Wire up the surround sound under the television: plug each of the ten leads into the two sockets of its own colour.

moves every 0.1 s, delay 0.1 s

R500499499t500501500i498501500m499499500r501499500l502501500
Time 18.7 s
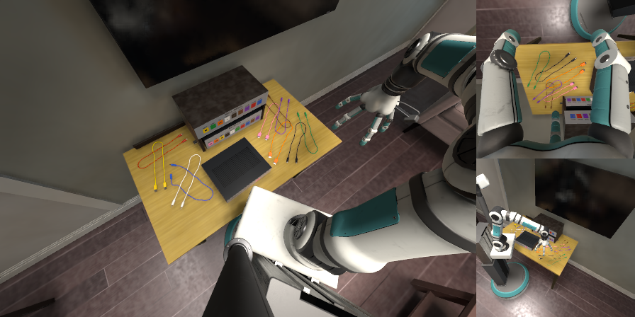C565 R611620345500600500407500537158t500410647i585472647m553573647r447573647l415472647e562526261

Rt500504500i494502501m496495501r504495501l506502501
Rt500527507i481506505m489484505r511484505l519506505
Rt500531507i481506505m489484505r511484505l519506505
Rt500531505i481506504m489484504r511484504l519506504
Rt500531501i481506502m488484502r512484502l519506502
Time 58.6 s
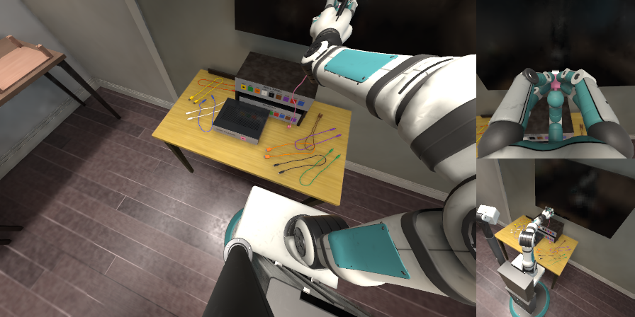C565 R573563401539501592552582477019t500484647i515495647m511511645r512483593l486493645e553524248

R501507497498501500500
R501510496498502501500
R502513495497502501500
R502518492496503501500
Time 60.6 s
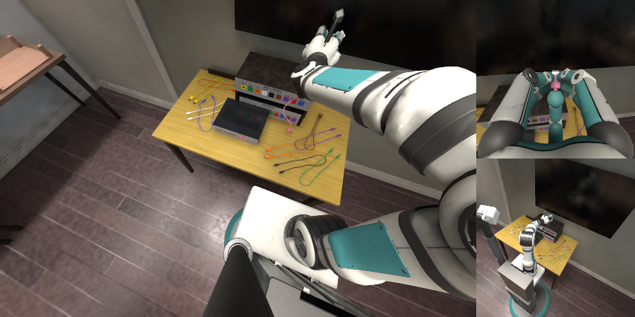C565 R573583392549515586545580461019t500484647i515495647m511511645r512483593l486493645e553524249

R494537468492506503500
R494538468491506502500
R496538469491507502500
R498539471491507502500
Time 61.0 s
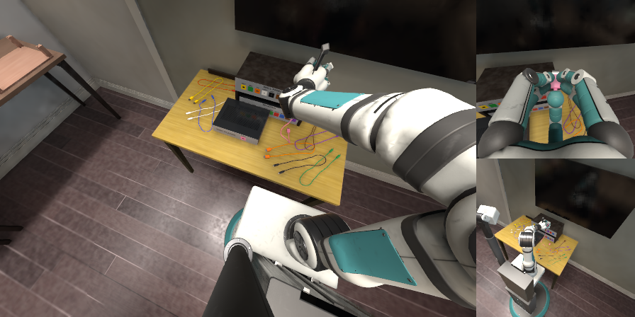C565 R570600378556527579539575447019t500484647i515495647m511511645r512483593l486493645e553524248

R499540473490507503500
R500541474490507503500
R501541474490507502500
R500541475490508502500
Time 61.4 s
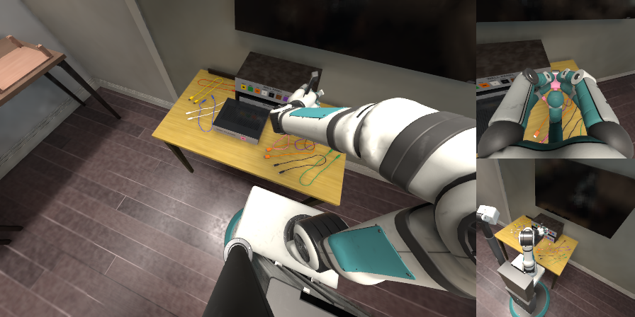C565 R570618366562539568530568433019t500484647i515495647m511511645r512483593l486493645e552525253

R499542475490507502500
R496542476491506502500
R490542479492505503500
R484541484492503503500
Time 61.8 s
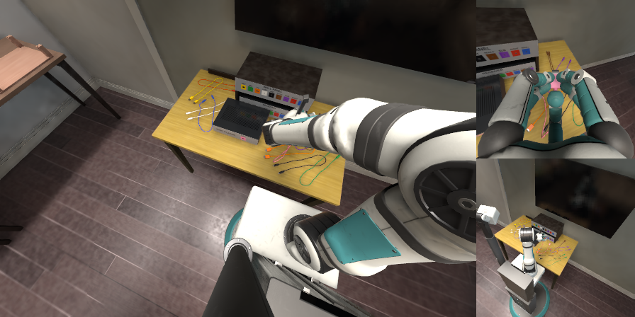C565 R568637355567550555521559422019t500484647i515495647m511511645r512483593l486493645e547526263

R477539491494499504500
R471536496496497505500
R466533501497495505500
R464531505498494505500
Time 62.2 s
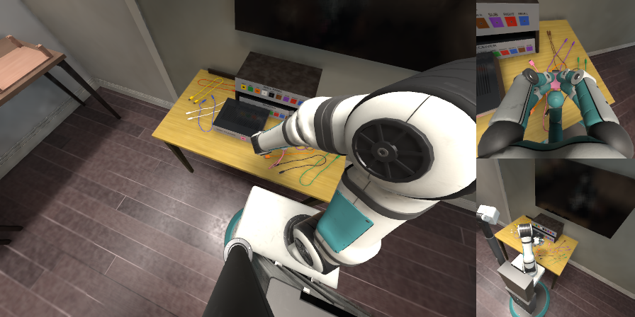C565 R557655352563557552519553418019t500484647i515495647m511511645r512483593l486493645e539531275

R463530507499494505500
R462529508499494505500
R462528508499493505500
R462527508500493505500
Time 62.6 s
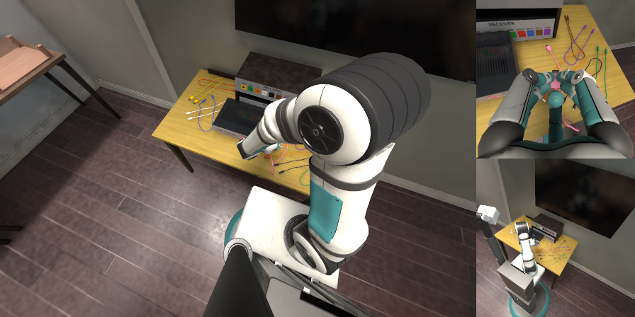C565 R540668355555562556523553418019t500484647i515495647m511511645r512483593l486493645e528538285

R463527508500493505500
R463528509500493506500
R463529510500493506500
R464529510500494505500
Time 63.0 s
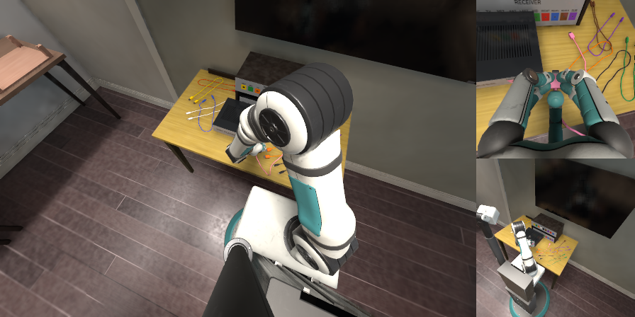C565 R523681360544566561527555421019t500484647i515495647m511511645r512483593l486493645e518547292

R464529511501494505500
R465530512501493505500
R468531514500493505500
R473531516500493505500
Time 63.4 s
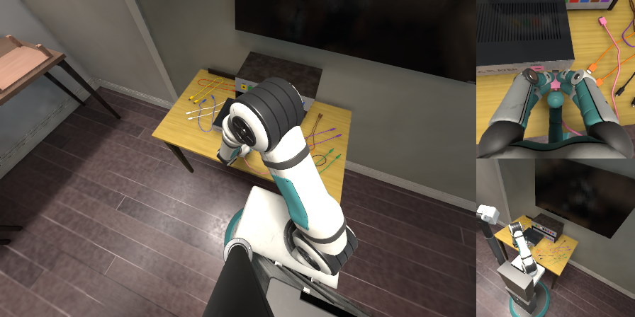C565 R507695365534568565531557424019t500484647i515495647m511511645r512483593l486493645e509558298

R484528516500495503500
R495523515500497502500
R501512509
R502503503
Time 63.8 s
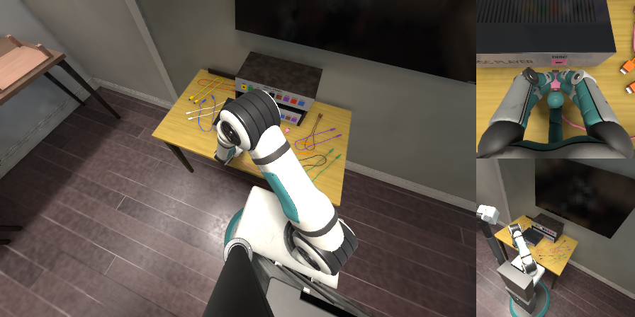C565 R501707372527570566533558426019t500484647i515495647m511511645r512483593l486493645e506567304

hold
hold
hold
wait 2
R507499501500498500500
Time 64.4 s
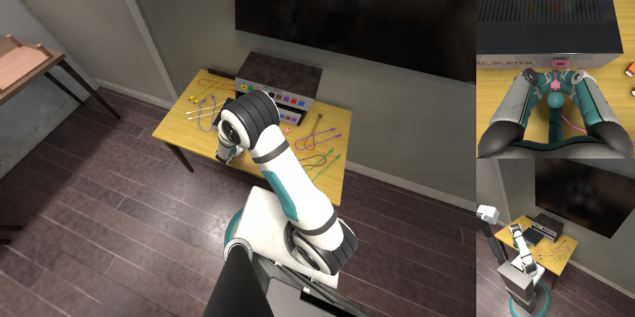C565 R501707373527570567533558426019t500484647i515495647m511511645r512483593l486493645e506567304

R512500503500497500500
R510500503
R505500504
R503499504
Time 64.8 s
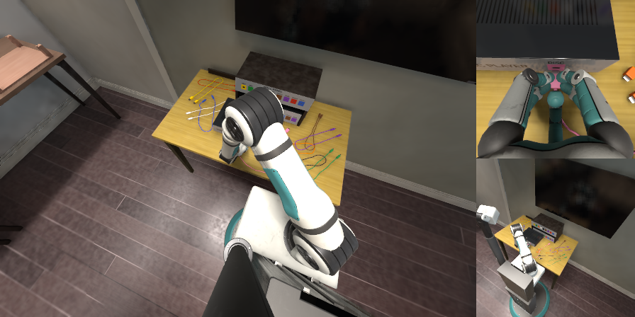C565 R504707374525570567535558427019t500484647i515495647m511511645r512483593l486493645e508567306

R502499504
R502499502
hold
hold
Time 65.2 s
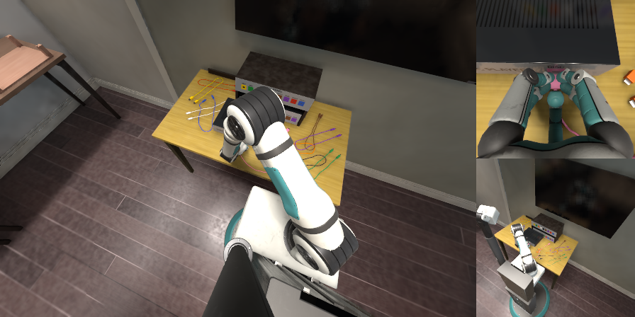C565 R505707376525570567535558427019t500484647i515495647m510511645r512483593l486493645e509567307

hold
hold
R502499502
R503499504
R503498506
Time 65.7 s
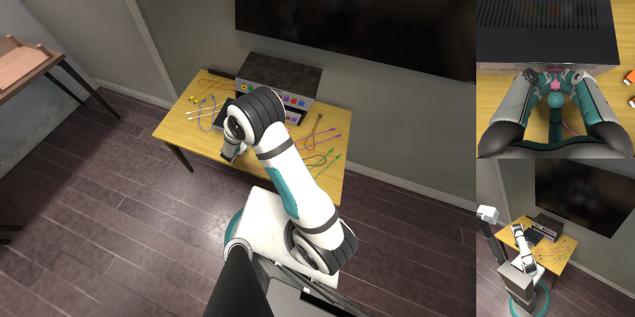C565 R505707376525570567535558427019t500484647i515495647m510512645r512483593l486494645e510567307

R503498507
hold
hold
R501500501
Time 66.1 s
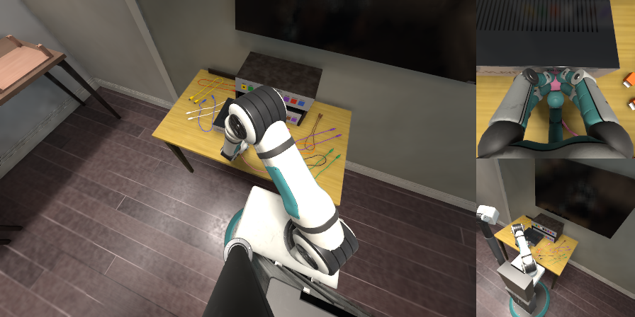C565 R505707377525570567535558426020t500484647i515495647m509513645r512483593l485496645e510567308

R500500498
hold
hold
R501500500
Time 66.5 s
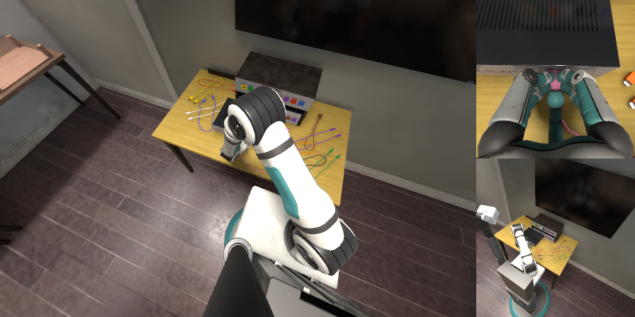C565 R505707376525570567535558427019t500484647i515495647m510512645r512483593l485494645e510567307

hold
hold
hold
Rt500494500i506498500m504506500l492498500
Rm505506500
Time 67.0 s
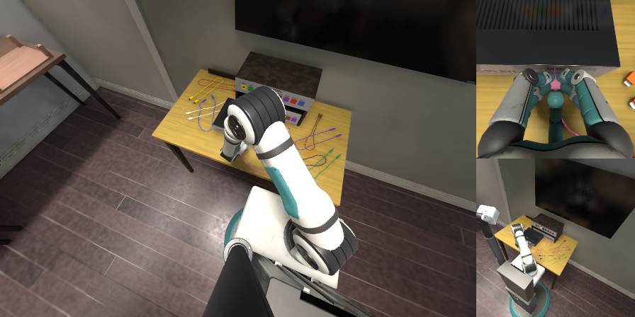C565 R505707376525570567535558427020t500483647i516495647m510513645r512483593l485494645e509567307

Rm505506500
Rm503505500l494498500
Rm499500501l499500501
Ri502500500m498498501l502501501
